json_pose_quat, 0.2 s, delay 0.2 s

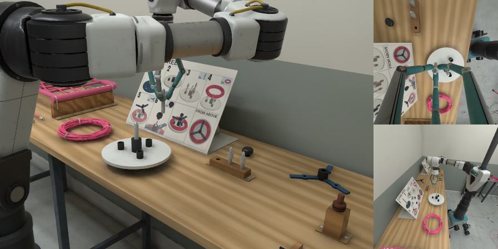R 492 -107 218, 1 0 -100, -74 68 -1, 13, tips 0 -14 199, 10 6 199, -11 6 199. Camera -394 -666 522, 83 44 -35, 48 -88 2
{"arm": {"position": [0.492, -0.107, 0.218], "rotation": [0.002, -0.403, 0.915, -0.003], "gripper": 0.013, "thumb": [0.000, -0.014, 0.199], "index": [0.010, 0.006, 0.199], "middle": [-0.011, 0.006, 0.199]}}

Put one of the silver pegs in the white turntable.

{"arm": {"position": [0.448, -0.007, 0.205], "rotation": [0.001, -0.418, 0.909, 0.000], "gripper": 0.000, "thumb": [0.000, -0.003, 0.194], "index": [-0.005, -0.003, 0.193], "middle": [0.005, -0.003, 0.193]}}
